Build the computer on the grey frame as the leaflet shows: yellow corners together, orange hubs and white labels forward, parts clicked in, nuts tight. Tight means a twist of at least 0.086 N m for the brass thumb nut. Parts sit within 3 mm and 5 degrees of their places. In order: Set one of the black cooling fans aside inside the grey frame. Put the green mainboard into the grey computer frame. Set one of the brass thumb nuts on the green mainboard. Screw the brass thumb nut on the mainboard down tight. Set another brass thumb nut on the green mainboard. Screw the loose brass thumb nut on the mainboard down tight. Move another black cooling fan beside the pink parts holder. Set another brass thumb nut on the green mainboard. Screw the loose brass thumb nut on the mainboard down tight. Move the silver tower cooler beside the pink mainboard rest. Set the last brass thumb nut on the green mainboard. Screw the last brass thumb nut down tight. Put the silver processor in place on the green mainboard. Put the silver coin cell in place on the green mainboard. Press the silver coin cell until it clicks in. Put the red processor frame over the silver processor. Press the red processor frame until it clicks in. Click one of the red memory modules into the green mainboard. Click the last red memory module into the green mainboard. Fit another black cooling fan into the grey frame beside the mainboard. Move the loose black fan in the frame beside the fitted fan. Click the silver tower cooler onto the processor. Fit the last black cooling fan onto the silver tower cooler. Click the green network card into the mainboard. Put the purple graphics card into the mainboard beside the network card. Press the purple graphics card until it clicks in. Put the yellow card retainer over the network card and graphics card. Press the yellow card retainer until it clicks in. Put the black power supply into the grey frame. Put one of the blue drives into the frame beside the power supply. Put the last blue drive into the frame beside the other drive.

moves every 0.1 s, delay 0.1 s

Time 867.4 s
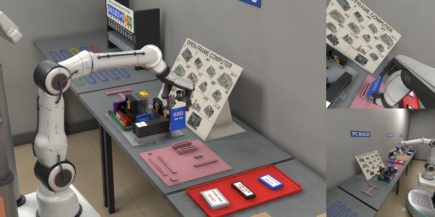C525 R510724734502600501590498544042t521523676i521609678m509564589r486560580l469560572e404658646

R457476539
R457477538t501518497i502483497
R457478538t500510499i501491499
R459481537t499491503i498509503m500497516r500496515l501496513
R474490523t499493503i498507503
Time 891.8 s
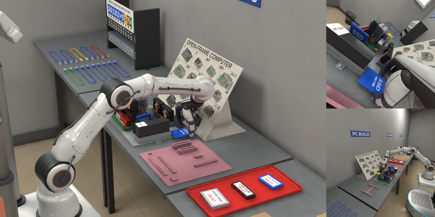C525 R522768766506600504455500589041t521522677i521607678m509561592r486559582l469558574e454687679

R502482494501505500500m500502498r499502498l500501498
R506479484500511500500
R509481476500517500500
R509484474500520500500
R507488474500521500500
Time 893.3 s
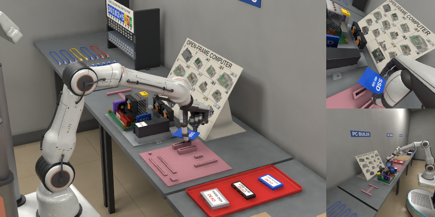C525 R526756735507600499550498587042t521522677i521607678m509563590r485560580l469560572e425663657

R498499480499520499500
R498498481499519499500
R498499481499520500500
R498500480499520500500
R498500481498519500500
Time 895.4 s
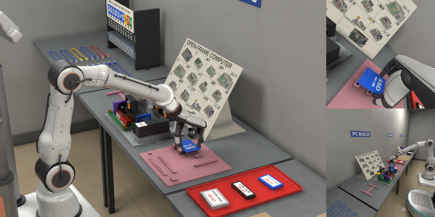C525 R525763719504600495589499546042t521522677i521607678m509563590r485560580l469560572e415659652

R499502500
R499503500
hold
R499499499t503520497m500501499
hold
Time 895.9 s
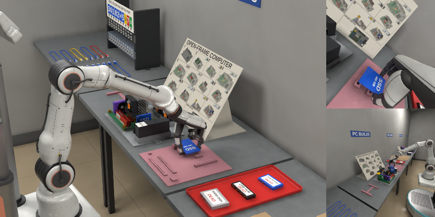C525 R525764719505600495589498546042t520522677i521607678m509563590r485560580l469560572e415659652

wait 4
Rt502514498i501486498
R500499499t500504500i500496500
Rt500499500i500501500
Rt500499500i500501500
Rt500498500i500502500
Rt500498500i500502500
Rt500494500i500506500m500499503r500499502l500499502
Rt500493500i500509500m500498509r500499505l501498505
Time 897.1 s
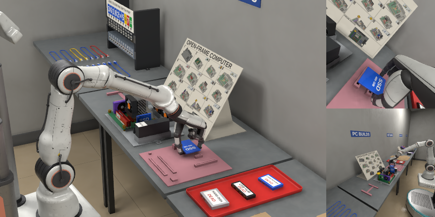C525 R525763719504600495589498546047t521519677i521611678m509564589r485560580l469560572e415659652

Ri500507500m500497511r500499505l502496506
Rt500499500m500499510r500498509l501499505
Rt501500500m500500507l500500505
Rm500501505r500499507l500500504
Rr500500503
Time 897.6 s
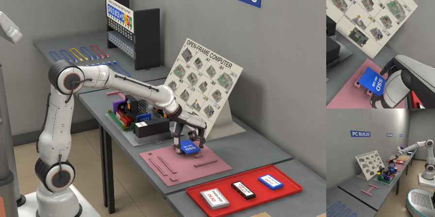C525 R525763719504600495589498546055t521513677i521619678m509562602r486557590l469557580e415659652

Rr500500502l501500502
Rr500500501l501500502
R500499499501500500500
R500500497506500503500l500499501
R501500495511500506500
R503500493514500507500
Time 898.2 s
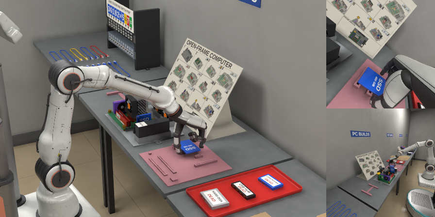C525 R525764719503600498589499546056t521513677i521619678m509562605r486557594l470556584e415659651

R503500493514500507500
R502500493514500507500
R502501493515500507500
R503502492517501508500
R503501492518501509500
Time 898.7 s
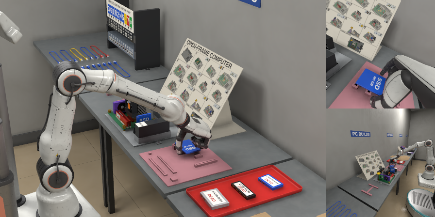C525 R526764717489597523589499546056t521513677i521619678m509562605r486557594l469555584e418660649

R503501493517500508500
R503502493517500508500
R503502493516500508500
R503502493516501509500
R502502494515501508500
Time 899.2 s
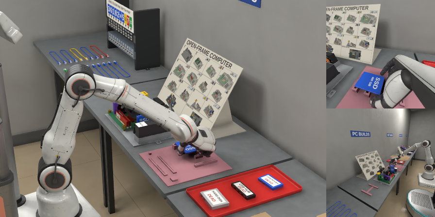C525 R527764715475582551589499545056t521513677i521619678m509562605r486557594l469555584e428662647

R501502495512500506500
R500501497508500503500
hold
hold
hold
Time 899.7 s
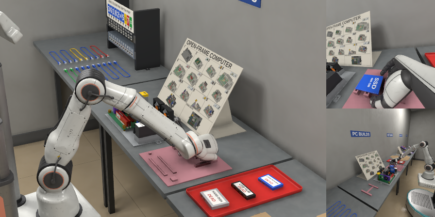C525 R528765713468569566590499545056t521513677i521619678m509562605r486557594l469555584e436665645

R500499499
Rt500503500i500498500
R499499499t500505500i500496500
Rt500505500
Rt500505500i500496500
Rt500504500i500495500
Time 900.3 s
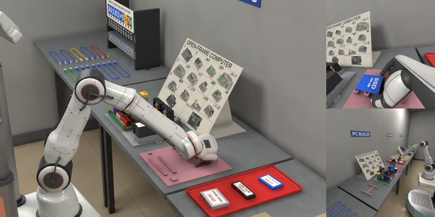C525 R528765713468569566590499544050t522517677i521616678m509562605r486557594l469555584e436665645

Rt499504500i500495500
Rt499504500i500495500
Rt500504500i500494500
Ri501495499l501500500
Rt501513498i502486498m500500496r500501497l501501497
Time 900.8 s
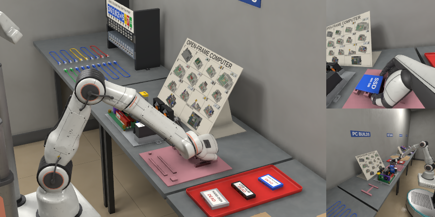C525 R528765713468569565590499544043t521522677i521610678m509562605r486557594l469555584e436665645

Rt501523496i502478496r500500496l501501496
Rt501526496i502476496m500500495r500500496
Rt502527495i503473495m500500495r500500496l501501497
Rr500500496l501501497
Ri503474495m500500496r500501496l501501497
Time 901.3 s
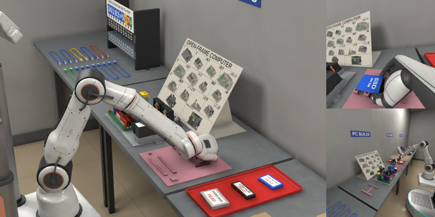C525 R528765713468569565590499544040t521523676i522608678m509562598r486557588l470557579e436665645

Rm500500496r500501496l500501497
hold
R499497500m500500496r500501496l500501497
R499486500
R499473501499500500500m500501497r499501497l500501497
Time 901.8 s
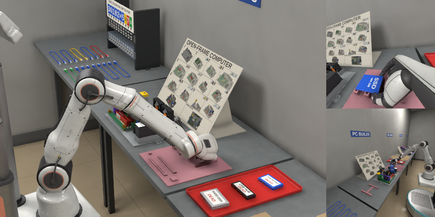C525 R528764713468569565590499544040t521524676i522608678m509562592r486559582l469559574e436665645

R494462505495500498500
R487457512491500496500m500501498r499502498
R479460520486499493500
R475466525482499491500
R474471526481500491500
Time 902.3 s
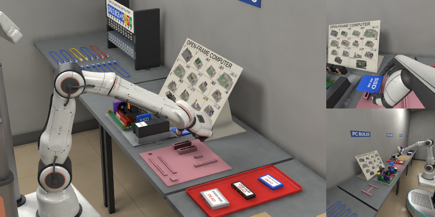C525 R522744719474581553590499545041t521524676i522608678m509564589r485560580l469560572e419660646

R475473526482500491500
R477474525483499491500
R479477523484499492500
R478478522484500492500
R478480522485500493500
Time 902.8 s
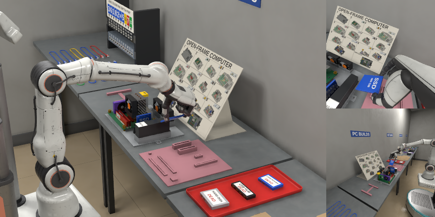C525 R509732731490597524589498545041t521524676i522608678m509564589r485560580l469560572e402657643

R478480523484499493500
R477482524483499492500
R474483527482500491500
R471486530481500491500
R470488531480500491500
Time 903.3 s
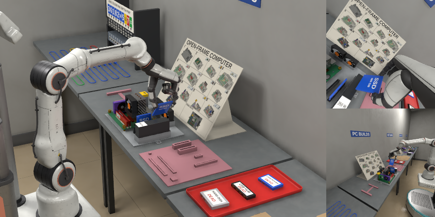C525 R497721744506600494589497545041t521524676i522608678m509564589r485560580l469560572e402658645

R469491532479500491500
R469493532479500491500
R468495533479500491500
R469497532480500492500
R470501531480500492500
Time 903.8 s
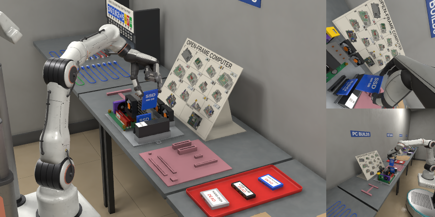C525 R481716760525588458589497545041t521524676i522608678m509564589r485560580l469560572e407661666

R472507527481500493500
R481513518486500496500
R492516506
R499513498498500500500
hold
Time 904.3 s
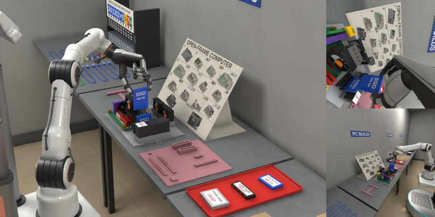C525 R471719770533573440589498546041t522524676i522608678m509564589r485560580l469560572e406670687

hold
hold
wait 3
R501500498
hold
hold
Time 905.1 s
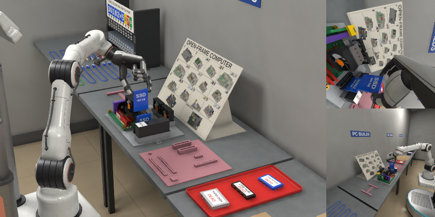C525 R471721769533573440589498546041t522524676i522608678m509564589r485560580l469560572e406670687

hold
R500506498500500501500
R500515498
R500523498501500501500
R499526498
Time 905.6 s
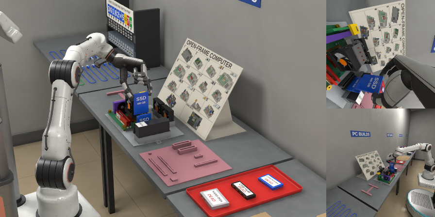C525 R471726769532574440589499546041t522524676i522608678m509564589r485560580l469560572e406670687

R499525498
R499523499
R500517499
R500511499
hold
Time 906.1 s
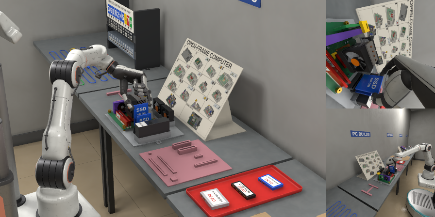C525 R471738769532574440589499546041t522524676i522608678m509564589r485560580l469560572e406670688

R500500499
hold
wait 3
R499498499
Rt503526495i502474495
hold
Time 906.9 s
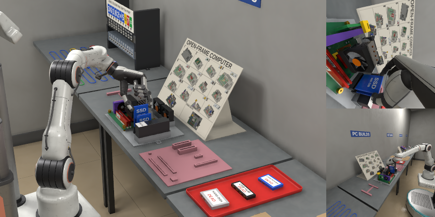C525 R471739769532574441589499546041t522524676i522608678m509564589r485560580l469560572e407671688

hold
R499500498500499499500
R497501498502499497500
R496501497503500495500
R497502497502500495500
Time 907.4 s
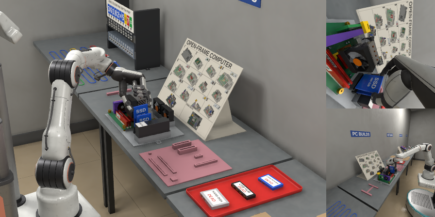C525 R470739769534574442588496547041t523524676i521608678m509564589r485560580l469560572e406670687

R498503498
R499504498
R499503498t500526495
R497502497
R497501498500500501500
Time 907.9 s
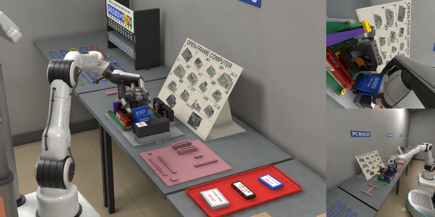C525 R469741769537574443588492547041t523524676i521608678m509564589r485560580l469560572e405669686

R501501499499500503500
R503502500498500504500
R504503501498500504500
R503503501499500504500
R502503500
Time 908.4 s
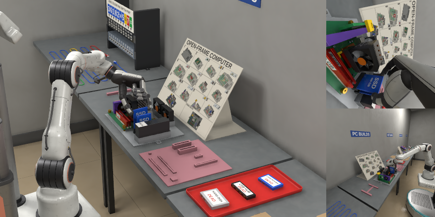C525 R470743769533574441588498547041t522524676i520608678m509564589r485560580l469560572e406670687

R502503499500500501500
R501504499
R501504499500500500500
R500504499
R500504499
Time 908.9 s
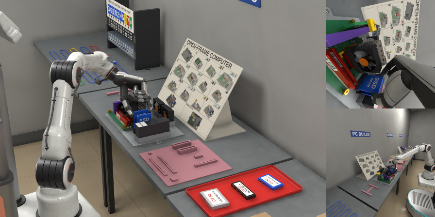C525 R471746769532574441588500547041t522524676i521608678m509564589r485560580l469560572e407671689

R500504499
R500504499
R500504499
R500503499
hold
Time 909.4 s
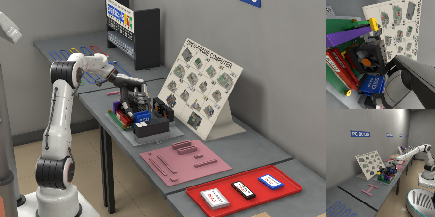C525 R471748769532574441588499547041t520523676i520608678m509564589r485560580l469560572e407672689

hold
R500499498
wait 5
Rt501515498i502485498
Rt500501500i500499500
Rt500499500i500501500
Rt500499500i500501500
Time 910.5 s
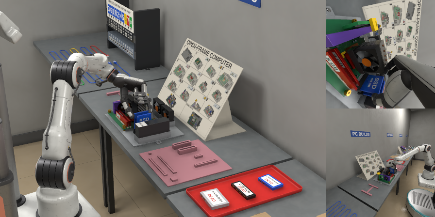C525 R471748769532574441588500547043t520522676i520610678m509564589r485560580l469560572e407672689

Rt500498500i500501500
Rt500498500i500502500
Rt501494500i501506500m500499505r500498503l500499502
Rt501496500m500498510r500497509l501497507
Ri501503500m500497511r500500507l501498505
Rm500500509r500499504l501498508
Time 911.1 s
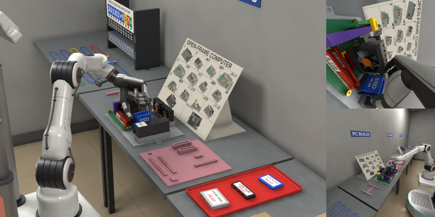C525 R471748769532574441588500547051t521516676i521616678m509562597r486558586l469557577e407672689

Rm500501506r500500503l501499506
Rl501498504
Rm499500502r500500503l501500502
Rr500500503
Rm500500501r500500503l500500501
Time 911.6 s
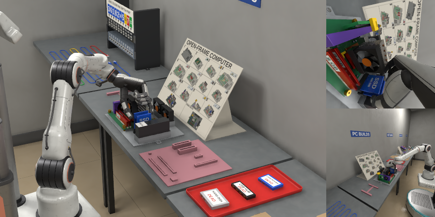C525 R471748769532574441588500547051t521516676i521616678m509562605r486558591l470555584e407672689

hold
Rr500499502
hold
R500495499
R500486499
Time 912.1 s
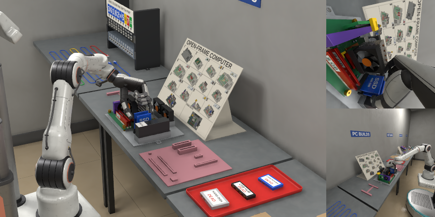C525 R471748769532574441588500547052t521516676i521616678m509562605r486557594l469555584e407672689

R499473498
R497461497
R491455495
R481456490
R471464485
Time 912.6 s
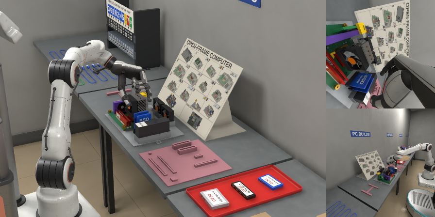C525 R468730768532574441588499547052t521516676i521616678m509562605r486557594l469555584e406669685

R463472481
R463483480
R467490482
R474494486
R481496490
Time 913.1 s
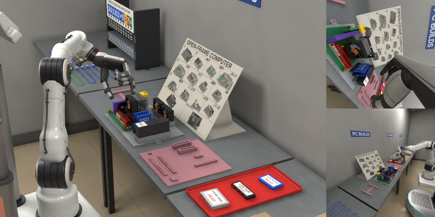C525 R450719759532575442588499547052t521516676i521616678m509562605r486557594l469555584e400664674

R489497494
R496499497
R500500498
hold
hold
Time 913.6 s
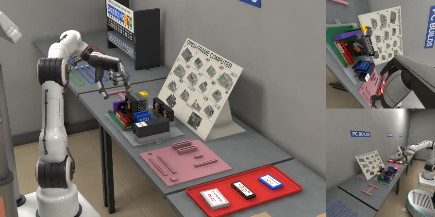C525 R446718757532574441588499547052t521516676i521616678m509562605r486557594l469555584e399663672

hold
hold
hold
hold
hold
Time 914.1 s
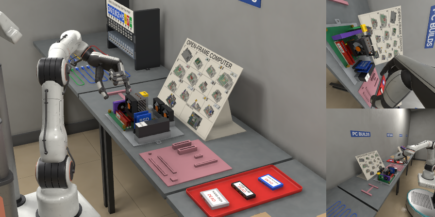C525 R446718757532574441588500547052t521516676i521616678m509562605r486557594l469555584e399663672

hold
hold
hold
hold
hold
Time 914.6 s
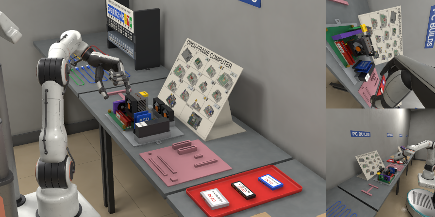C525 R446718757532574441588500547052t521516676i521616678m509562605r486557594l469555584e399663672

done
